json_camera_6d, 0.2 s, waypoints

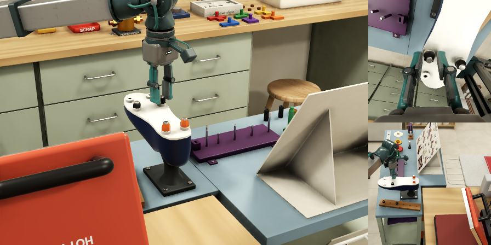R -53 -65 1261, -1 90 43, -70 31 -64, 26. Base. Camera 667, 1 -90 -44
{"arm": {"position": [-0.053, -0.065, 1.261], "rotation": [0.712, 0.308, -0.631, -0.702, 0.305, -0.643], "gripper": 0.026}, "base": [0.000, 0.000, 0.000]}

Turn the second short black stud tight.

{"arm": {"position": [-0.053, -0.065, 1.261], "rotation": [0.995, 0.049, -0.084, -0.097, 0.433, -0.896], "gripper": 0.026}, "base": [0.000, 0.000, 0.000]}
